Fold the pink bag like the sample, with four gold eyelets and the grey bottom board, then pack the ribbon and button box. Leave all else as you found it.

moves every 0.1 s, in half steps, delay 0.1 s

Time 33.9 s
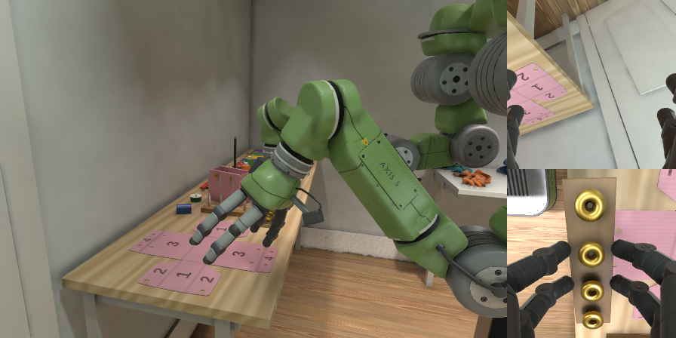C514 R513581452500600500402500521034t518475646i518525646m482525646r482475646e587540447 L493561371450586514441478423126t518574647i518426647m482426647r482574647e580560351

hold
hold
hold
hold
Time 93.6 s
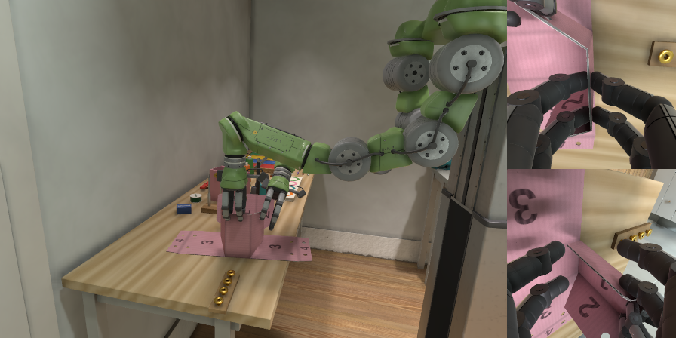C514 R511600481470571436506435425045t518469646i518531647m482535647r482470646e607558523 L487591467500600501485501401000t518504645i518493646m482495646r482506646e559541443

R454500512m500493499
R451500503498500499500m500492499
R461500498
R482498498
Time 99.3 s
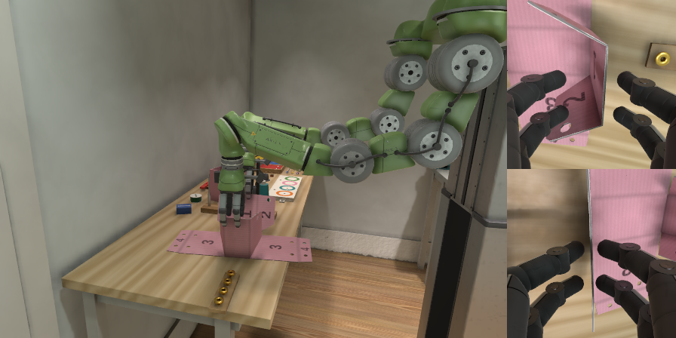C514 R492593518496593464490464407010t518487646i518513647m482511647r482485646e572540531 L486590463502600510489510401045t519530647i518470647m482470647r482530647e559541439

Rt500504500i500495500m500495500r500504500 L503472484507498498500
Rt500504500i500495500m500496500r500504500 L502468486507500498500
Rt500505500i500495500r500505500 L503466484506500500500
R503498497502500501500t500499500m500499499r500505500 L505466485506502500500
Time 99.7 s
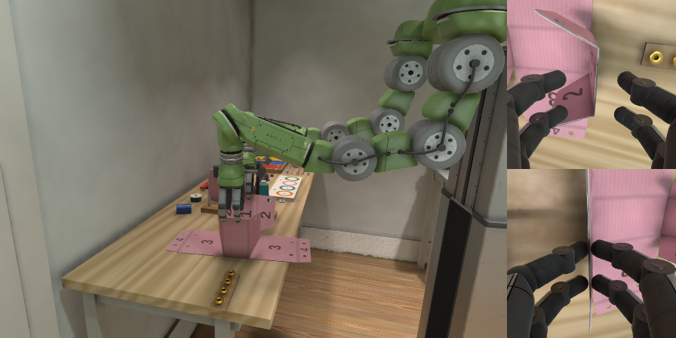C514 R493593518496593464490464407000t519491647i518507647m482506647r482489646e572540531 L486584460502599515489515402045t519530647i518470647m482469647r482531647e559539436

R502494486511500499500t500501500i500498499m500498499r500501500 L509476492503510503500
R500492475520500498500t500513493i500481489m500480489r500517491 L515488501497520508500
R499490470524500497500t500526485i500467477m500465477r500532479 L518498504494526511500
R500490468526500498500t500532478i500458466m500458465r500541468 L518498504494528513500
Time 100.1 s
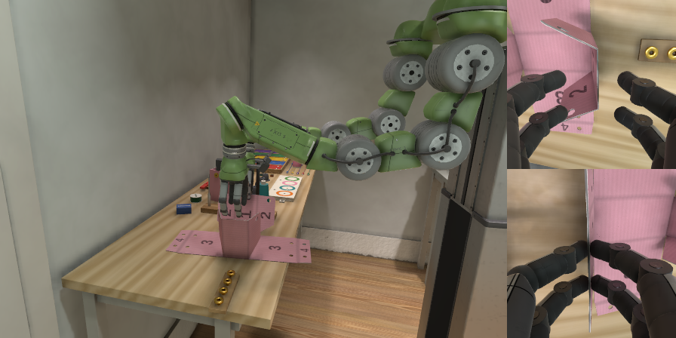C514 R492592515497596473489473404000t519492646i518505646m482504646r482492646e571540528 L488580459500599515479515403045t519530647i518470647m482469647r482531647e561538435

R498490468526500498500i500459468m500459467 L519500506494528511500
R498492468526500498500r500540470 L519500506494526511500
R499500470526500498500t500530480 L517500506494526511500
R501506473523500499500 L517500506496526511500
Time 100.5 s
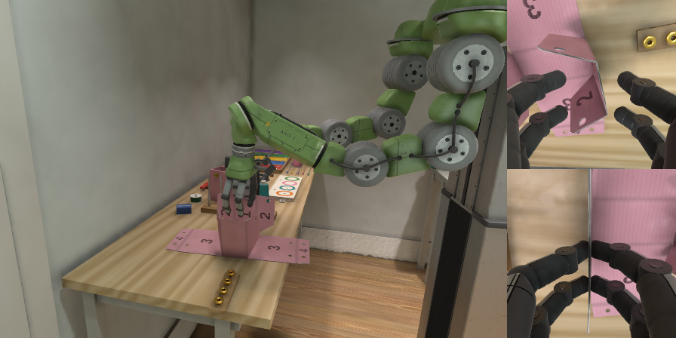C514 R492591509499600492489492401000t519494646i518505646m482503645r482492645e569538521 L491580460494599512459508409045t519530647i518470647m482469647r482531647e566542436

R502506482513500498500 L519498506496526511500
L519498506494526511500
R504506501500500500500 L519500506494526511500
L517500506494526511500
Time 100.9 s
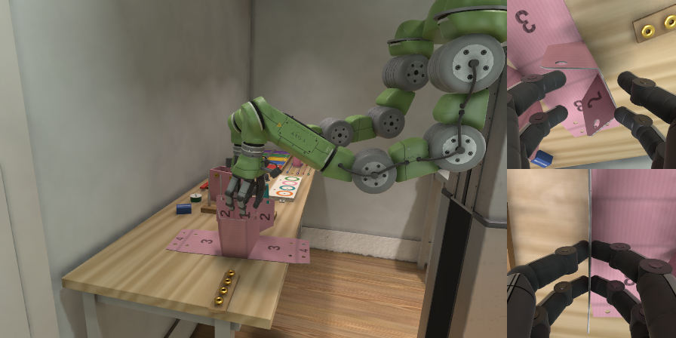C514 R491591506500600500489500401000t519494646i518505646m482503645r482492645e567536516 L495580461488599510442501419045t519530647i518470647m482469647r482531647e571546436

L517500506494526513500
L517500506494526513500
L517500506494526511500
L517500506494528511500
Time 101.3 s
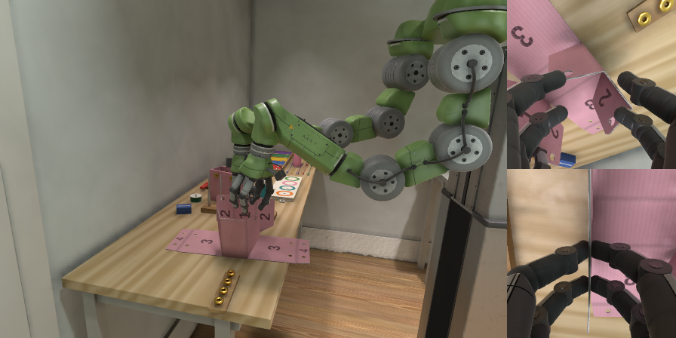C514 R491591506500600500489500401000t519494646i518505646m482503645r482492645e567536516 L498580462480598509428492431045t519530647i518470647m482469647r482531647e577551436

L519498506494528511500
L519500506494526511500
L517500506496526511500
L517500506496526511500
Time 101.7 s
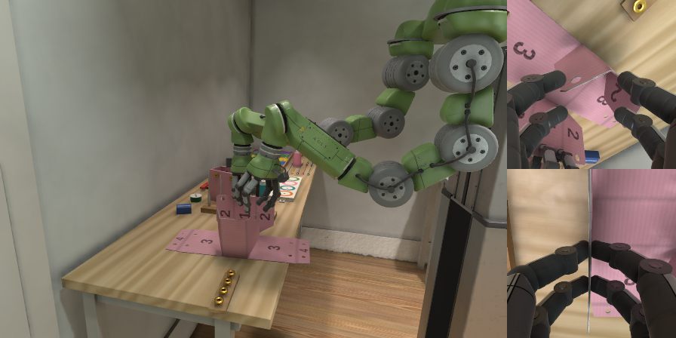C514 R491591506500600500489500401000t519494646i518505646m482503645r482492645e567536516 L501580463474596510417483448045t519530647i518470647m482469647r482531647e582554435

L518500504494526511500
L518498504494526511500
L518500504494526511500
L517500506494526511500
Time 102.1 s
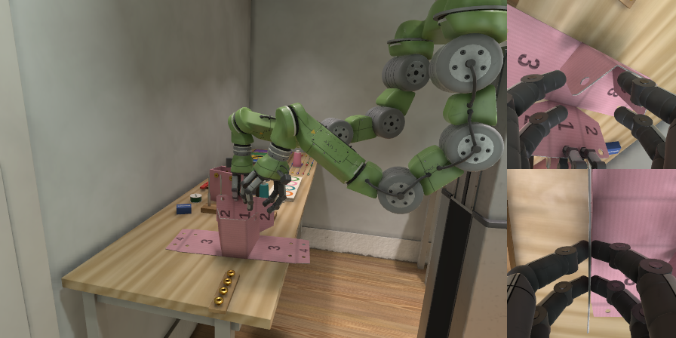C514 R491591506500600500489500401000t519494646i518505646m482503645r482492645e567536516 L505580464469594512410474465045t519530647i518470647m482469647r482531647e587558433

L517500506494526511500
L517500506496526511500
L518500504496526513500
L518500504494526513500
